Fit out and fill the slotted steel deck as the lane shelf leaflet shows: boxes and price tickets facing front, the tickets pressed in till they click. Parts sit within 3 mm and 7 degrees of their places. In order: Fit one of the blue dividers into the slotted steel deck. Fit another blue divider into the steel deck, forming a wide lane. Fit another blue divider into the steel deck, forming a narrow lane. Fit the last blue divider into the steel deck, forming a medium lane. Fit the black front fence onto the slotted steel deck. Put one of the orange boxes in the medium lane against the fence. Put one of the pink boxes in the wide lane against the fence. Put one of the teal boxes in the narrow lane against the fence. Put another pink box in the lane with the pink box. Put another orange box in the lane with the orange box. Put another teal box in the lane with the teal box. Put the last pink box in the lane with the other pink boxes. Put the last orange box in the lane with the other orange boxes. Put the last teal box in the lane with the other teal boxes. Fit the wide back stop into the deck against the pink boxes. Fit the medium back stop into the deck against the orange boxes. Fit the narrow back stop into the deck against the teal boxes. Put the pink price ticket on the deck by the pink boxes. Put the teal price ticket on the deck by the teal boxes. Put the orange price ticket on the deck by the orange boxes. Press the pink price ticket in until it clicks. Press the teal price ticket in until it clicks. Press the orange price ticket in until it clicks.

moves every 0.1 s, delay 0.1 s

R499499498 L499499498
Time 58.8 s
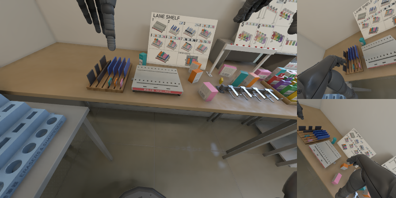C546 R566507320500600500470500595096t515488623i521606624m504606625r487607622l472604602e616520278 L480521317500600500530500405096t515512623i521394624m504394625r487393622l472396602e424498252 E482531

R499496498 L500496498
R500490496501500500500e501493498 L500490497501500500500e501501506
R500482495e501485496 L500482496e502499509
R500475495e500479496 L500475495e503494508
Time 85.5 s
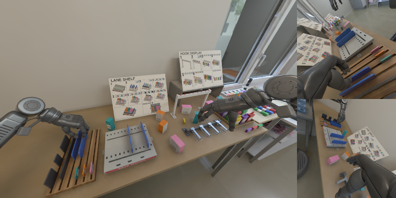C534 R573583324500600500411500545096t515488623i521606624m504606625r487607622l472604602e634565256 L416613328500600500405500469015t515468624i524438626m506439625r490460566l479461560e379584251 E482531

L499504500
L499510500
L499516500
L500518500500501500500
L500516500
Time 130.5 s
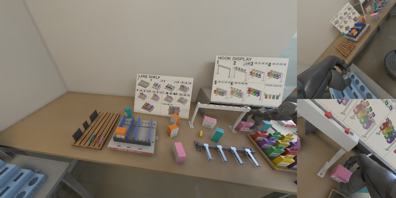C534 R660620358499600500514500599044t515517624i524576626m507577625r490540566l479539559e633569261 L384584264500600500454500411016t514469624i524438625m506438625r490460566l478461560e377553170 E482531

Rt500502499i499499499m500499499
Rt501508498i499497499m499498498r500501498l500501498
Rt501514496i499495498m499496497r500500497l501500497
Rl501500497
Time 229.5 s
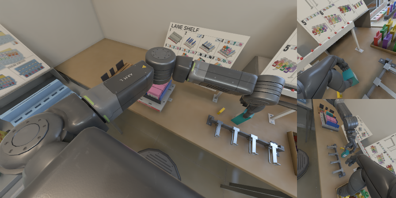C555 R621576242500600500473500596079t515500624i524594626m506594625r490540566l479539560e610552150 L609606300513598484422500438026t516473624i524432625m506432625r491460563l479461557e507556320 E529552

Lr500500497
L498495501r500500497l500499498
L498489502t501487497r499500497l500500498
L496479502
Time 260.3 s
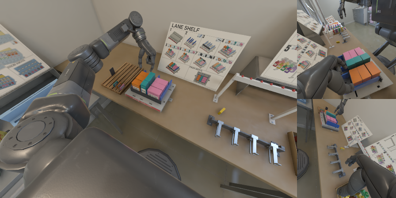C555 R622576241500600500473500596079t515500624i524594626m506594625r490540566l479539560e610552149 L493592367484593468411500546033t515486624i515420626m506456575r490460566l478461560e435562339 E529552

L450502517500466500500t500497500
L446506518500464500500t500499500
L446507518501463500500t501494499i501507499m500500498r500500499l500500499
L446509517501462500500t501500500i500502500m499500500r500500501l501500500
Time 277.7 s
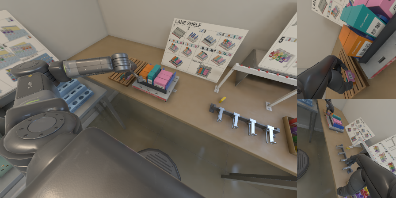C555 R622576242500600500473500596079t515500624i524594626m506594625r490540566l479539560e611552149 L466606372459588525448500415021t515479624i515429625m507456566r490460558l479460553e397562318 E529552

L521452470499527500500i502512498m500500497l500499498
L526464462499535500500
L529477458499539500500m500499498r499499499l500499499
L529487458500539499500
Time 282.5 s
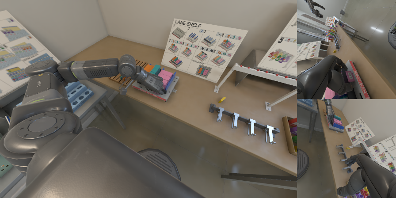C555 R622576242500600500473499596079t515500624i524594626m506594625r490540566l479539560e611552149 L509611338522590539413500549028t516483624i515425626m507455563r490457556l478458551e402566323 E529552

L499499501r500501504l501502506
L499492501m500500505r500500506
L499484499t499502500i500498500r500501505
L493480488r500500504l500500502
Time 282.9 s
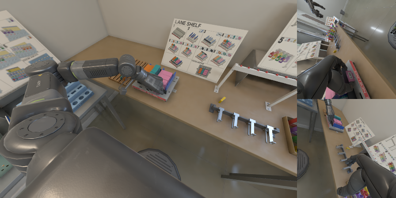C555 R622576242500600500473500596079t515500624i524594626m506594625r490540566l479539560e611552149 L509610338522590539413500549029t516484624i515423626m507456572r490459562l479461557e402566323 E529552

L486482476r500500502
L482482469
L480481472499498500500
L476483494499488500500
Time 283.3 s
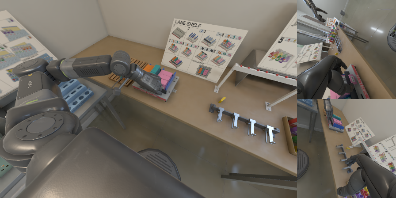C555 R622576242500600500473500596079t515500624i524594626m506594625r490540566l479539560e611552149 L504603330522590539413500548031t515485624i515421626m507456574r490460566l478461559e397562319 E529552

L470486520500477500500
L465491540500467500500
L461494547500462500500
L459497549500460501500
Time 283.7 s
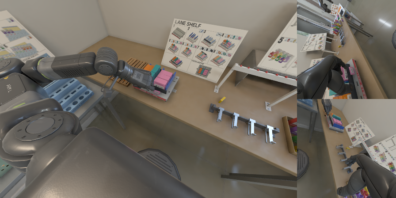C555 R622576242500600500473499596079t515500624i524594626m506594625r490540566l479539560e611552150 L491597337508590544401501517032t515485624i515421626m507456574r490460566l478461559e387555308 E529552

L458499550501459501500
L458500551501459501500
L459502552501459500500
L459506552501459501500
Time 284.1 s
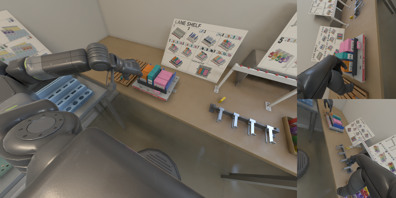C555 R622576242500600500473499596079t515500624i524594626m506594625r490540566l479539560e611552150 L473596356483589541407500462032t515485624i515421626m507456574r490460566l478461559e385554305 E529552

L459512552501460501500
L462521548501462501500
L467529542501467501500
L479531527501479502500
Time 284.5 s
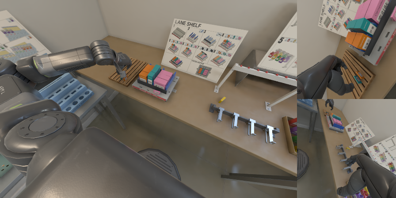C555 R622576242500600500473499596079t515500624i524594626m506594625r490540566l479539560e611552149 L458600373466589530435500424032t515485624i515421626m507456574r490460566l478461559e387556308 E529552

L491525513500491501500e505504507
L498515503500498501500
L500505501
hold
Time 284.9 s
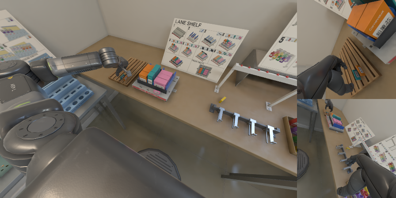C555 R622575241500600500473500596079t515500624i524594626m506594625r490540566l479539560e611552149 L452610379460589523451500413032t515485624i515421626m507456574r490460566l478461559e390558311 E529552

hold
hold
hold
L502508501500500501500
L502517501
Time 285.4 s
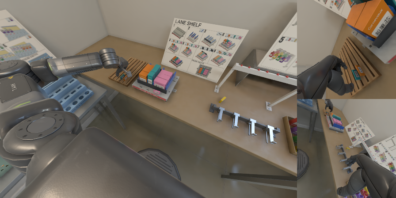C555 R622575241500600500473500596079t515500624i524594626m506594625r490540566l479539560e611552149 L452610379460589523451500413032t515485624i515421626m507456574r490460566l478461559e390558311 E529552

L502521501501500501500
L500517501t500497500i500503500
L500509501t500495500i500505500
L500504501t500495500i500505500
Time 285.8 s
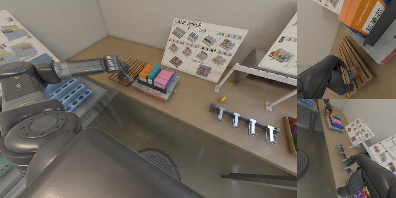C555 R622575241500600500473500596079t515500624i524594626m506594625r490540566l479539560e611552149 L453618379459588524451500413028t515483624i515423626m507456574r490460566l478461559e391560312 E529552

Lt500496500i500506500
Lt500496500i500506500
hold
Lt500498500
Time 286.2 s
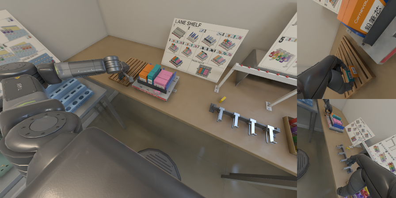C555 R622575241500600500473500596079t515500624i524594626m506594625r490540566l479539560e611552149 L453618379459588524451500413023t515480624i515428626m507456574r490460566l478461559e391560312 E529552

Lt501494499i501507498m500500499r500500498l501500499
Lt501489498i502511497m500500497r500500497l501500497
hold
Lt501487498i501511498m500500497r500500497
Lm500500497r500500497l501500498
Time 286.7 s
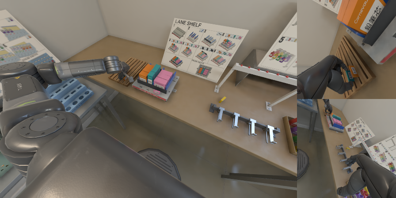C555 R622575241500600500473500596079t515500624i524594626m506594625r490540566l479539560e611552149 L453618379459588524451500413022t515480624i516430625m507456571r490460563l479461557e391560312 E529552

L500499500m500500497l501500498
L500495500i501512498m500500497r500500497l500500498
L500490501t500489498m500500497l500500498
L501482501
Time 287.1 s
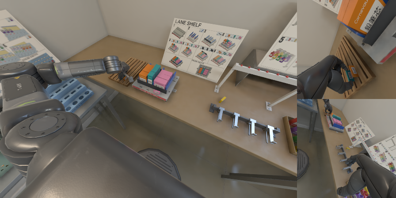C555 R622575241500600500473500596079t515500624i524594626m506594625r490540566l479539560e611552149 L453617379459588524451500413021t515479624i515429625m507456568r490460560l479461555e391560312 E529552

L502474500500501500500i502512497m500500497r500499498l500499498
L506460495499506500500
L512451489499513500500
L521452481500523500500m500499498r499499498l500499499
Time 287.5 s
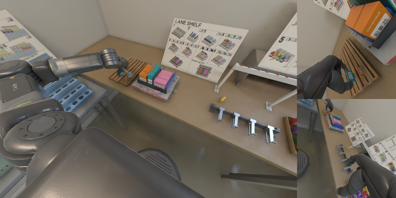C555 R622575241500600500473500596079t515500624i524594626m506594625r490540566l479539560e611552149 L454607379459588525448500414021t515479624i515429625m507456564r490459558l479460552e390558311 E529552

L529461475500532500500
L533474472500537500500
L534484472499538500500r500498499l500499499
L534493472499538500500
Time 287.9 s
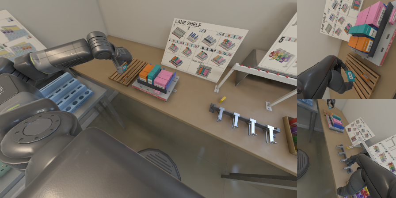C555 R622575242500600500473499596079t515500624i524594626m506594625r490540566l479539560e611552150 L466591369474588540416500446022t515479624i515429625m507455562r490459556l478459551e386554307 E529552

L534497472499537500500
L534501473499537499500
L534505473499538499500
L533510474499537499500
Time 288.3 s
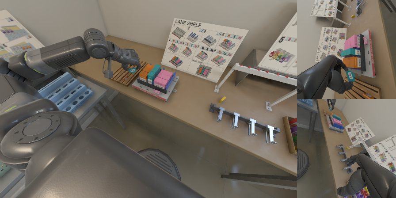C555 R622575242500600500473500596079t515500624i524594626m506594625r490540566l479539560e611552149 L478589359493588547401499487022t515479624i515429625m507455562r490457556l478458551e386554307 E529552

L533516474499536500500
L530527477499533500500
L524535482499527500500e513510515
L515533490500517499500
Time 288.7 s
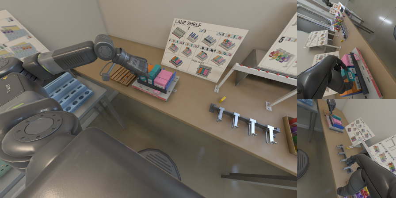C555 R622575242500600500473499596079t515500624i524594626m506594625r490540566l479539560e611552149 L493597347518588543408499540022t515479624i515429625m507455562r490457556l478458551e392558314 E529552

L507523496500508499500
L501513499
hold
hold
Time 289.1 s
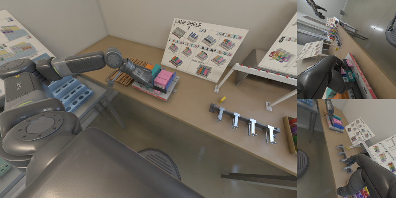C555 R622575241500600500473500596079t515500624i524594626m506594625r490540566l479539560e611552149 L496606345524588541413500549022t515479624i515429625m507455562r490457556l478458551e393559315 E529552

hold
L500504501499500501500
L499508502
L499510502499500501500t502488498i501511498
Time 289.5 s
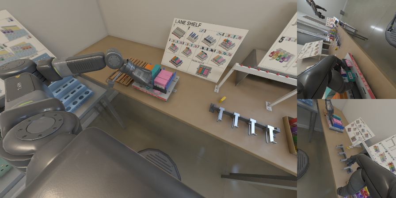C555 R622575242500600500473499596079t515500624i524594626m506594625r490540566l479539560e611552149 L496607345523589540413500549022t515479624i515429625m507455562r490457556l478458551e393560315 E529552

L499508501
L500505500
hold
hold
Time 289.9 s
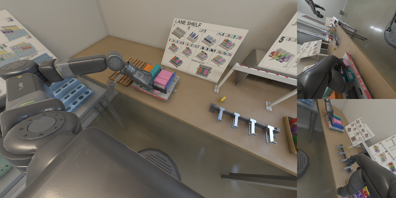C555 R622575241500600500473500596079t515500624i524594626m506594625r490540566l479539560e611552149 L496609346522589540413500549022t516479624i515429625m507455562r490457556l478458551e393560315 E529552

L500502501
L501504501t500491498i501509498
L501504501t500497500i500503500
Lt500501500i500499500
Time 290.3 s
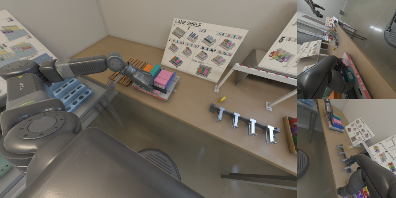C555 R622575241500600500473500596079t515500624i524594626m506594625r490540566l479539560e611552149 L496611346522589540413500549022t516479624i515429625m507455562r490457556l478458551e393561315 E529552

Lt500501500i500499500
Lt500502500i500498500
Lt500502500i500498500
Lt500504500i500495500m500500502r500501501l500501501
Lt500502500m500501506r500501502
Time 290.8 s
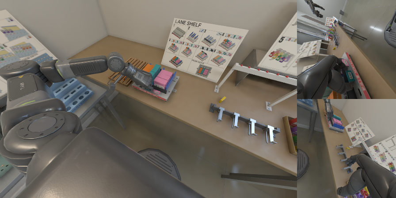C555 R622575241500600500473500596079t515500624i524594626m506594625r490540566l479539560e611552149 L496611346522589540413500549026t515482625i515426626m507455562r490457556l478458551e393561315 E529552

Lm500501508r500502506l501502505
Lm500501507r500501504l501501504
L500498501m499500506r500503505l501501506
L500491500r500502504
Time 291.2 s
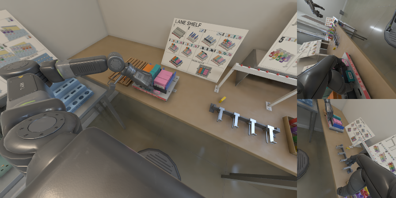C555 R622575241500600500473500596079t515500624i524594626m506594625r490540566l479539560e611552149 L496611346522589540413500549029t515484625i515422626m507457571r490459561l478460555e393561315 E529552

L498484498t499501500i500499500l500501504
L493481489m500500501l500500502
L487482478t500501500r500499501l500500501
L482482469r500499501
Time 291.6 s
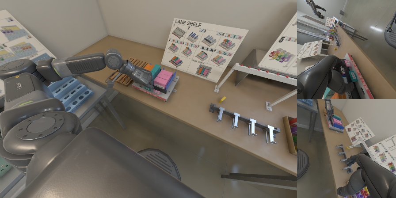C555 R622575241500600500473500596079t515500624i524594626m506594625r490540566l479539560e611552149 L494605343522589540413500549030t515484625i515422626m506457574r490461564l478461559e390558312 E529552

L481481471499498500500r500499501
L481483491499488500500
L481486514500477500500r500500501
L480490531500467500500
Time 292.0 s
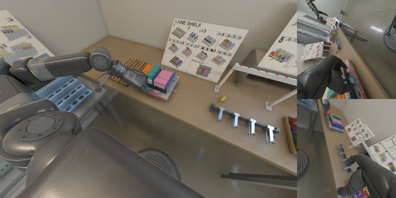C555 R622575242500600501473499596079t515500624i524594626m506594625r490540566l479539560e611552150 L488599334520589541410500544031t515485625i515421626m506457574r490460565l478461559e384553304 E529552

L478494537500462500500
L477497540500460500500
L476499540501459500500
L476500541501459500500
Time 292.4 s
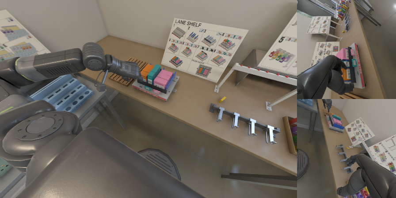C555 R622575242500600500473500596079t515500624i524594626m506594625r490540566l479539560e611552150 L478596347499589546400500498031t515485625i515421626m506457574r490460566l478461559e382551300 E529552

L476502541501459500500
L477505542500459500500
L476510542500459501500
L477520539501462501500
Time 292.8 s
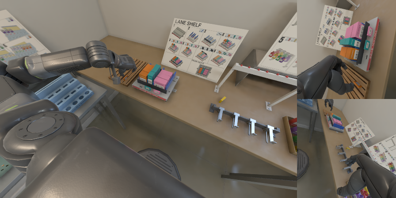C555 R622575242500600500473499596079t515500624i524594626m506594625r490540566l479539560e611552150 L467597363475589538417501445031t515485625i515421626m506457574r490460566l478461559e385554306 E529552

L479529535501466501500e520513523
L487531523500478501500
L494525512500489501500
L499516503
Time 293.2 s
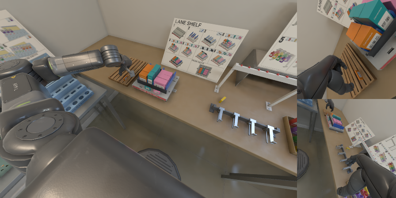C555 R622575241500600500473500596079t515500624i524594626m506594625r490540566l479539560e611552149 L459606375461589524448500414031t515485625i515421626m506457574r490460566l478461559e392559314 E529552

hold
hold
hold
L501508500500500501500
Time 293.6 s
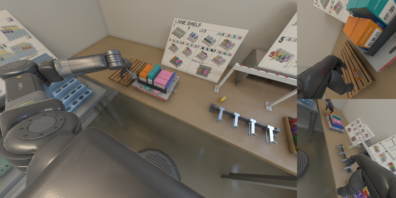C555 R622575242500600500473499596079t515500624i524594626m506594625r490540566l479539560e611552149 L459610376460589523451500413031t515485625i515421626m506457574r490460566l478461559e393560315 E529552

L501517500501500502500
L500520501
L500517501t500497500i501504500
L500510501t500495500i501506500
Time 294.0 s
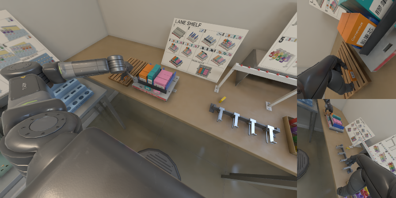C555 R622575241500600500473500596079t515500624i524594626m506594625r490540566l479539560e611552149 L459616376458588524451500413030t515484625i515422626m506457574r490460566l478461559e394562315 E529552

Lt500495500i500506500
Lt500495500i500506500
Lt500495500
Lt500499499i500503499
Lt500495499i500507499m500500499r500499499l501500499
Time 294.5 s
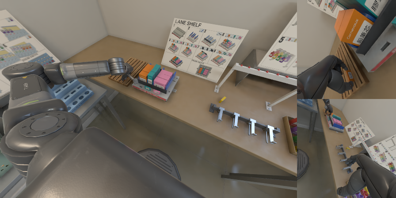C555 R622575241500600500473500596079t515500624i524594626m506594625r490540566l479539560e611552149 L459617376458588524451500413022t515480625i515427626m506457574r490460566l478461559e394562315 E529552

Lt500490498i501511498m500500497r500500497l501500497
Lt501488498i501512498
Lt501487497i501512497m500500497r500500497
L500499501m500500497r500500497l500500498
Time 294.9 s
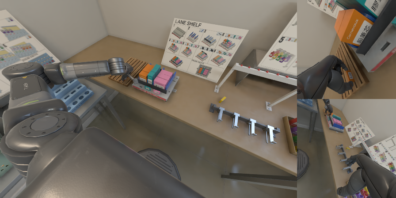C555 R622575241500600500473500596079t515500624i524594626m506594625r490540566l479539560e611552149 L459617376458588524451500413022t515480624i515429626m506457571r490460564l479461557e394562315 E529552

L500495501t501487498m500500497r500500497l500500498
L500491500500501500500t501488498m500500497r500500497l500499498
L501483498500503500500m500500497r500500497l501499498
L503477494499507500500
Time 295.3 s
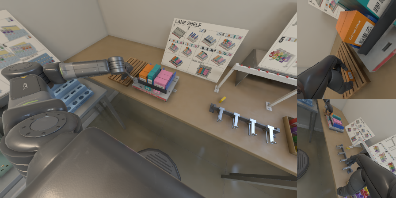C555 R622575241500600500473500596079t515500624i524594626m506594625r490540566l479539560e611552149 L459616376458588524450500413021t515479624i515429625m506457568r490460560l479460555e393562315 E529552

L507476485499517500500m500500497r500499498l500499498
L510481476500528500500
L512487470500535500500
L513492468500537499500m500499498r499499499l500499498
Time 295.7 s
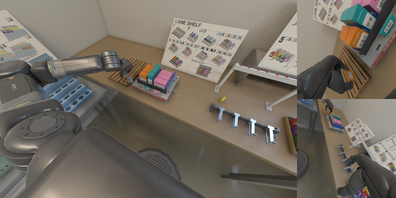C555 R622576241500600500473500596079t515500624i524594626m506594625r490540566l479539560e611552149 L461608371464588532433500426021t515479624i514429625m506456564r491459558l479459552e389558310 E529552

L514496468499537499500
L514499468499538500500
L514500469499538500500t500488498m500499500r500499499
L513500470499538500500
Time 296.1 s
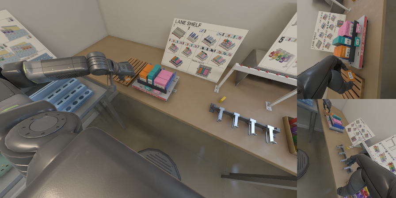C555 R622575242500600500473499596079t515500624i524594626m506594625r490540566l479539560e611552150 L467605358484588545405499467022t515479624i514429625m506456563r490459557l478458551e382551300 E529552

L513500471499538499500
L514500472499538499500
L515501477499535499500
L517500485499531500500
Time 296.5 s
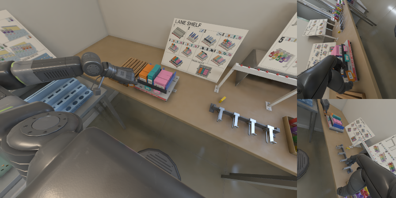C555 R622575242500600500473499596079t515500624i524594626m506594625r490540566l479539560e611552150 L473605347508588547402499518022t515479624i514429625m506455563r490458556l478458551e379548295 E529552

L521500504499522500500
L523500522499514500500
L519500527
L513500522
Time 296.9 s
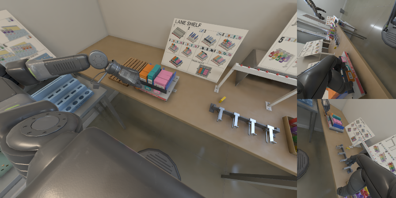C555 R622575242500600500473500596079t515500624i524594626m506594625r490540566l479539560e611552150 L483605348523588541413500550022t515479624i514429625m506455563r490458556l478458551e386556307 E529552

L506499512
hold
L500500500
hold
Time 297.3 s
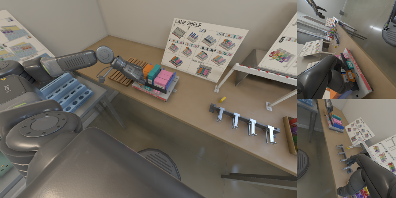C555 R622575241500600500473500596079t515500624i524594626m506594625r490540566l479539560e611552149 L485605352523588541413500550022t515479624i514429625m506455563r490458556l478458551e388557309 E529552

hold
hold
L501501502497500502500
L501502503495500504500
L502503504494500504500e509502511
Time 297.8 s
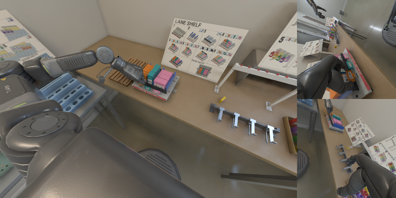C555 R622575242500600500473499596079t515500624i524594626m506594625r490540566l479539560e611552149 L485606351522589540413499550022t515479624i514429625m506455563r490458556l478458551e388557309 E529552

L501505503494500504500
L501507502496500503500
L500508501
L500506501
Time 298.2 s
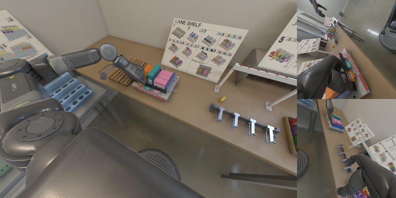C555 R622575241500600500473500596079t515500624i524594626m506594625r490540566l479539560e611552149 L485608352518593533413499550022t515479624i514429625m506455563r490458556l478458551e391558313 E529552

hold
hold
hold
L500500500501500499500
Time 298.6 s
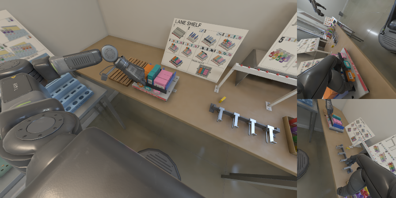C555 R622575242500600500473499596079t515500624i524594626m506594625r490540566l479539560e611552149 L485609352517593533413498550022t514479624i514430625m506455563r490458556l478458551e391559313 E529552

L499500499503500498500
L499500499504500497500
L499501499505500496500
L499501499505500497500
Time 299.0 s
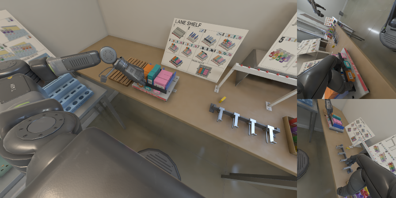C555 R622575241500600500473500596079t515500624i524594626m506594625r490540566l479539560e611552149 L485609352520591537413499550022t514480624i514430625m506455563r490458556l478458551e390558311 E529552

L499502499504500498500
hold
L500501501500500499500
L501501501
